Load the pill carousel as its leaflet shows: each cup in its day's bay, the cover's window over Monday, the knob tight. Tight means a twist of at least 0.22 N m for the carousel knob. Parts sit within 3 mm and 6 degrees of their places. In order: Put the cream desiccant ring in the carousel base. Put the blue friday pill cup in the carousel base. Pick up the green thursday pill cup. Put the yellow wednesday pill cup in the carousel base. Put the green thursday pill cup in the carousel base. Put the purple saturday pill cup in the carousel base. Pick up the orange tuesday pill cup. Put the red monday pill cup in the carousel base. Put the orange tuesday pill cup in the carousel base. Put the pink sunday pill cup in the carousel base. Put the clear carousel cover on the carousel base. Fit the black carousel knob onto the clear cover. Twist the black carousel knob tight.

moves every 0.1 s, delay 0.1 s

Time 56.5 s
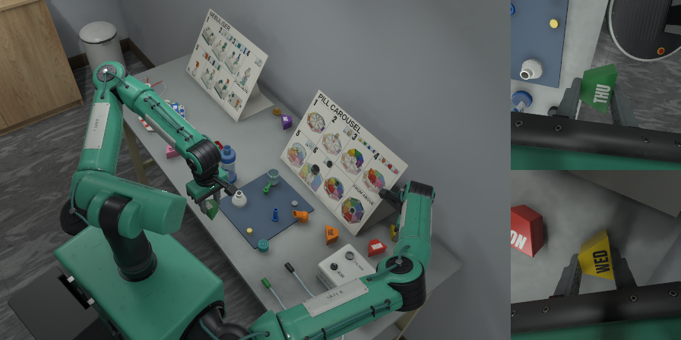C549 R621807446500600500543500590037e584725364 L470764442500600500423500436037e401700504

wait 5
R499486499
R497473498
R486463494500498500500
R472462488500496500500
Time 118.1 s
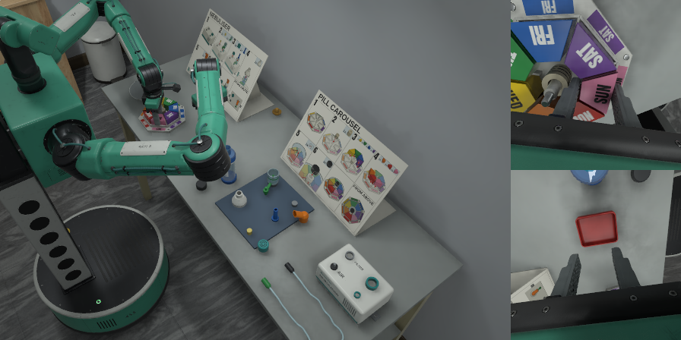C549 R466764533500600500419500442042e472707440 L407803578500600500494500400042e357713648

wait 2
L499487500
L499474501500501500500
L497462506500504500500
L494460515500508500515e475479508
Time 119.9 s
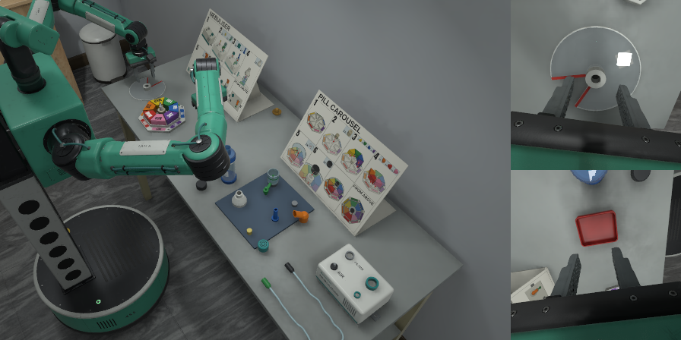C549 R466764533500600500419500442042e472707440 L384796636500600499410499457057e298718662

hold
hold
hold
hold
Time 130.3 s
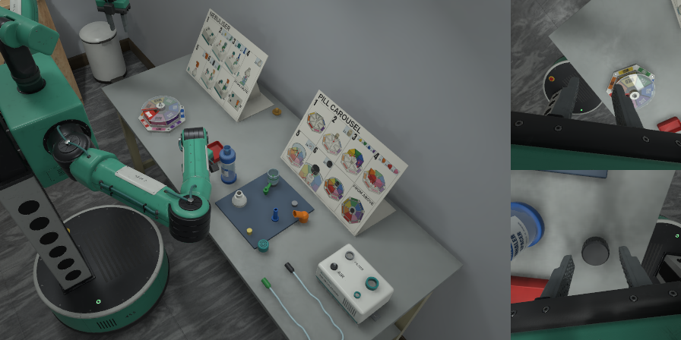C549 R456806498500600500441500419060e463729408 L371736631500600500598500483045e284701656

R500511500
R499508499
R499505499e502498503
hold
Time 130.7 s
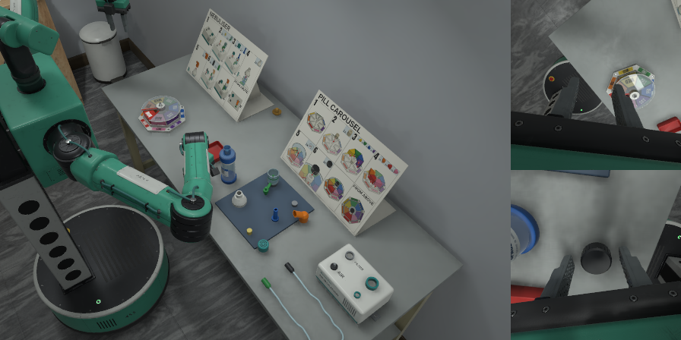C549 R456810498500600500441500420060e463729409 L371736631500600500598500483045e284701656

hold
hold
R499499500500500500467
hold
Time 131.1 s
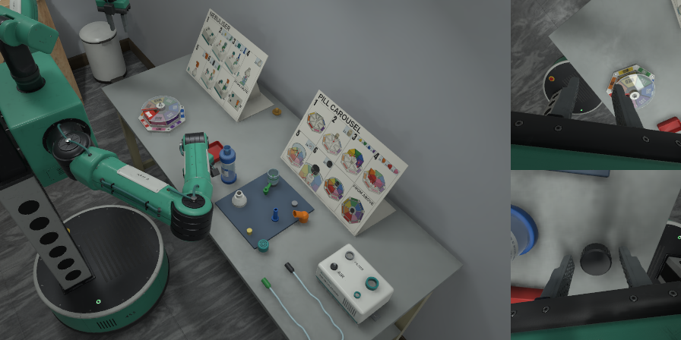C549 R456810498500600500441500420055e463729409 L371736631500600500598500483045e284700656

hold
R500499499
hold
hold
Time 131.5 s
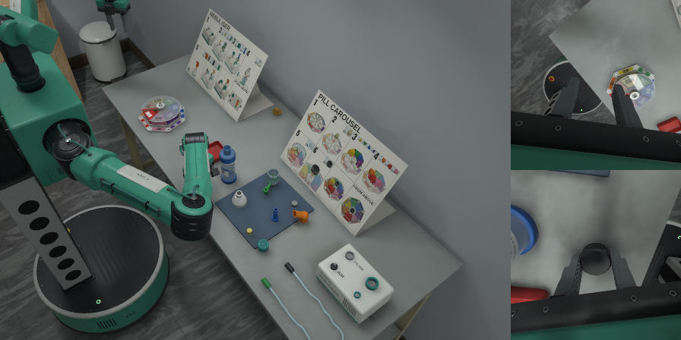C549 R456810498500600500441500419037e463729409 L371736631500600500598500483045e284700656

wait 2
R499487500
R498474502501498500500
R492465512500489500500
R485464525500478500500
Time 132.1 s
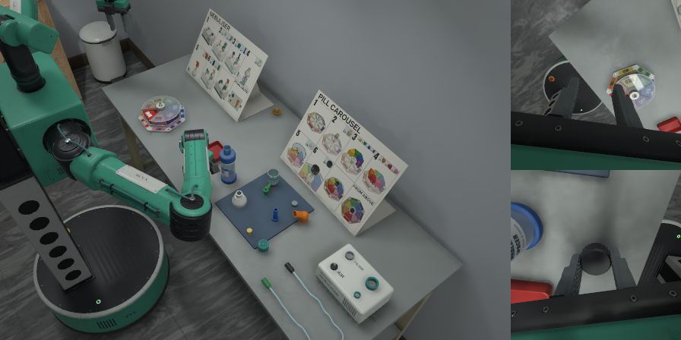C549 R455804499500600500443500418037e463726409 L371736631500600500598500483045e284700656

R479472540500469500500e523482547
R475483549500463500500e527483559
R472491553500461500500e525486569
R472493553500461500500
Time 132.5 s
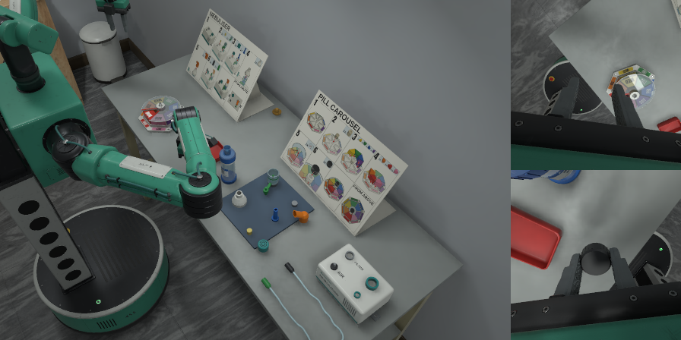C549 R446793516500600500487500401037e473719433 L371736631500600500598500483045e284700656

R472495552500461500500
R472495553501461501500
R472498553501461501500e504497569
R472499553501461500500
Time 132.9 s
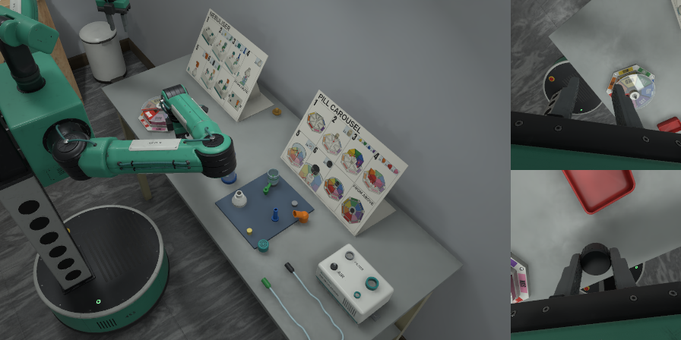C549 R433792542500600500549500413037e477717462 L371736631500600500598500483045e284701656

R472498553501461500500
R472497553501461500500
R472496552501461500500
R472495552501461500500e483502559
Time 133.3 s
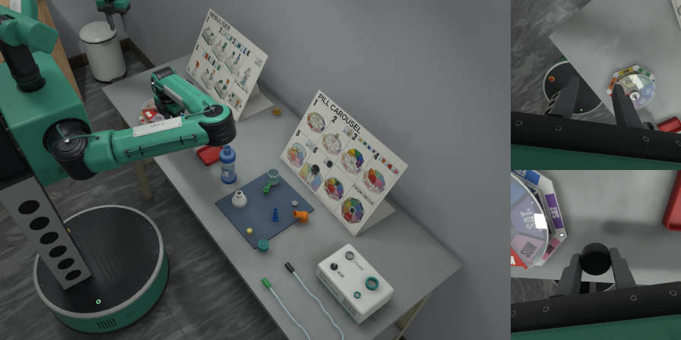C549 R422791562500600499585500447037e473718490 L371736632500600500598500483045e284700656

R473493552501461500500e479500557
R474492550501462500500e478501551
R477493542501468500500e480503541
R483495532501476500500e483502531
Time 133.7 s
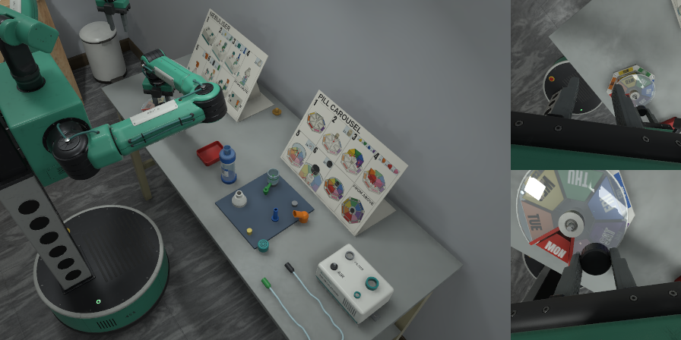C549 R411789583500600499600500500037e464718511 L371736632500600500598500483045e284700656

R491497517501486500500e491502516 L500498498
hold
hold
hold
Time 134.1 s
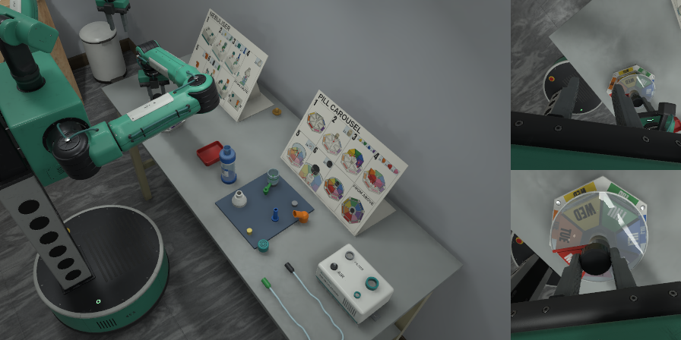C549 R407788590500600500598500518037e461719515 L371736632500600500598500483045e284700656

R500499499
hold
hold
R501499498
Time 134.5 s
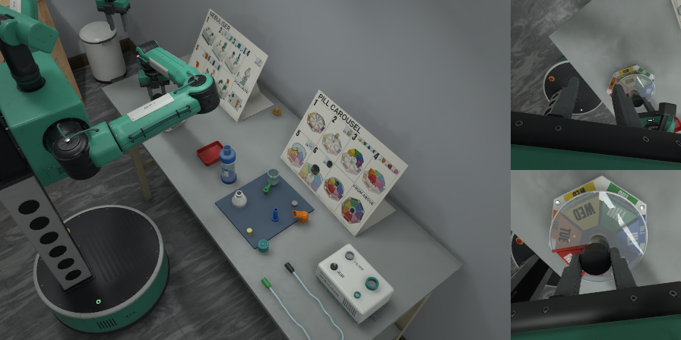C549 R407788590500600500598500517037e461719515 L371736632500600500598500483045e284700656

hold
hold
hold
R501502498500500499500
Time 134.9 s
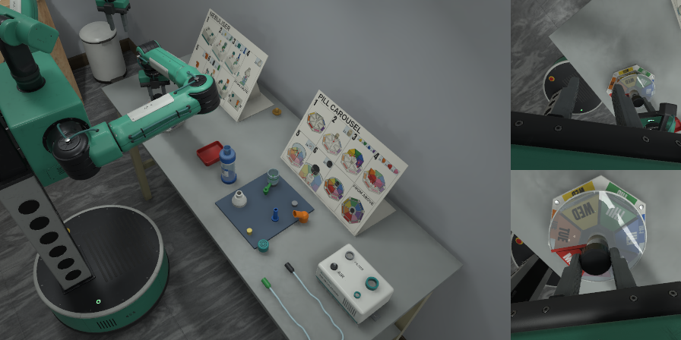C549 R408788590500600500598500517037e462718515 L371736632500600500598500483045e284700656

R502505497
R501506497
R501504498
R500505498
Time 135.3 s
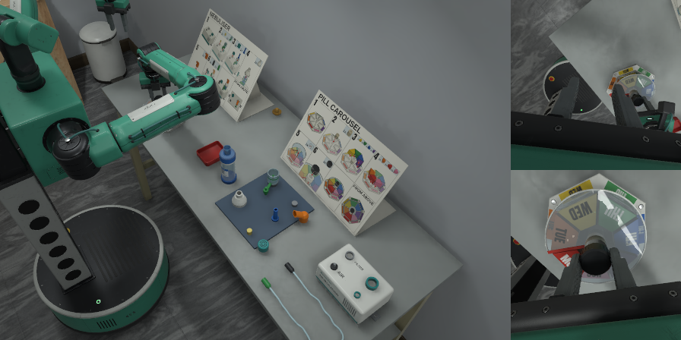C549 R408790589500600500598500517037e462720515 L371736632500600500598500483045e284700656

R500506498
R499506499
R500505499
R500503499
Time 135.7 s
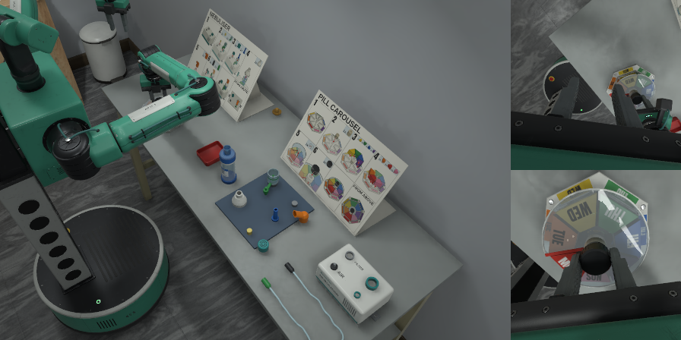C549 R408793589500600500598500517037e462721515 L371736632500600500598500483045e284700656

hold
hold
hold
R500500499500523500500
R500500499500545500500
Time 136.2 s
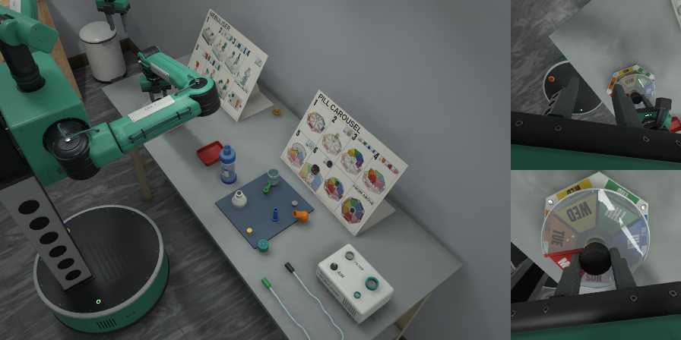C549 R408793589500600500600500506037e462721515 L371736632500600500598500483045e284700656

R500500499500555500500
R500500499499556500500
R500500499499557500500e498495502
R500500499500557500500
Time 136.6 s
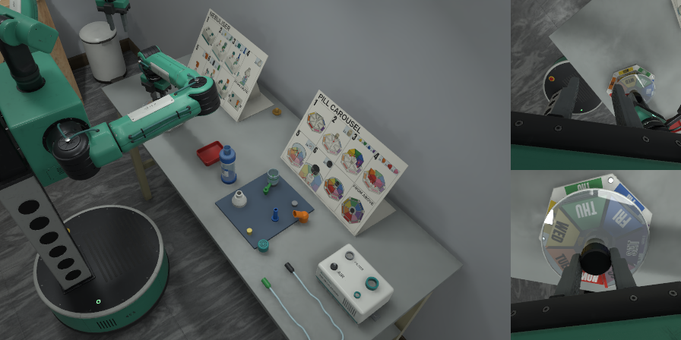C549 R408793589500600499566500425037e461720515 L371736632500600500598500483045e284700656

R500500499500557500500
R500500499499557500500
R500500499499556500500
R500500499499556500500e498494502
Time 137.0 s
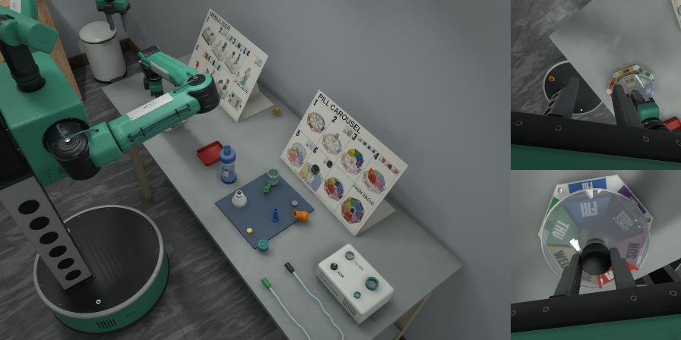C549 R408793589499600500500500400037e461718515 L371736632500600500598500483045e284700656

R500500499499556500500
R500500498499556500500
R500500498499556501500
R500500498499556501500
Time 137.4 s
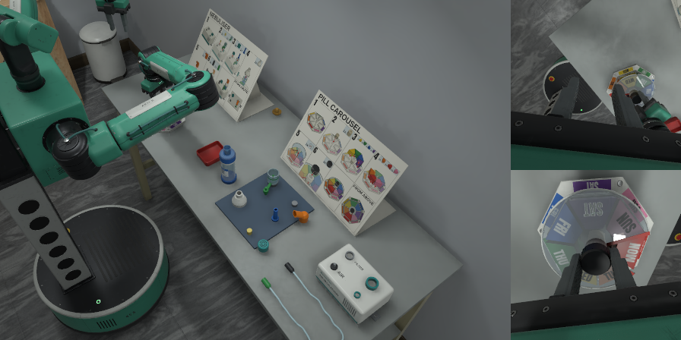C549 R408793589499600500427500431037e461715515 L371736632500600500598500483045e284700656

R500500498499556501500e497492502
R500499498500556501500
R499499498500556501500
R499499498500554501500
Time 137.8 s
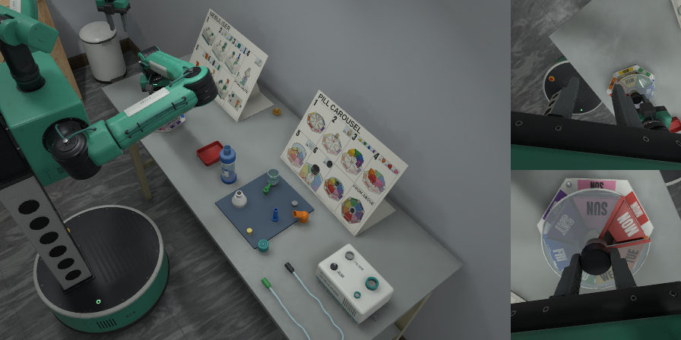C549 R408793589500600501401500516037e460711516 L371736632500600500598500483045e284700656

R499499498500541501500
R499499498500527501500
R499499498500520501500
R499499498500518501500
